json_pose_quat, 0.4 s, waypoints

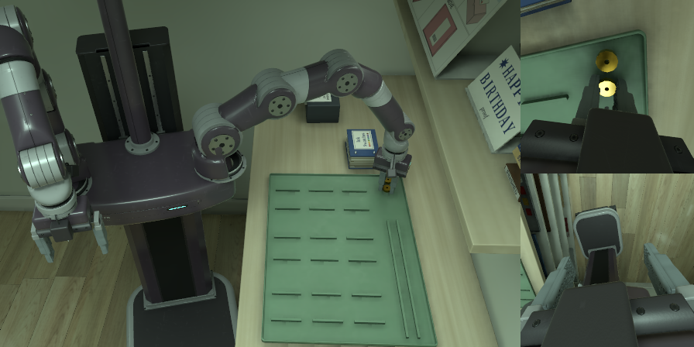R 326 -123 309, 0 0 -100, 0 -100 0, 94. L 20 672 19, 1 -1 -100, 59 81 0, 22. Base. Camera 1040 132 1122, -72 12 -69, 18 98 -3
{"right": {"position": [0.326, -0.123, 0.309], "rotation": [0.001, 1.000, 0.000, 0.000], "gripper": 0.094}, "left": {"position": [0.020, 0.672, 0.019], "rotation": [0.004, 0.308, 0.951, -0.004], "gripper": 0.022}, "base": [0.000, 0.000, 0.000]}

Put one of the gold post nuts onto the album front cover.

{"left": {"position": [0.004, 0.669, 0.082], "rotation": [0.003, 0.188, 0.982, -0.004], "gripper": 0.013}}
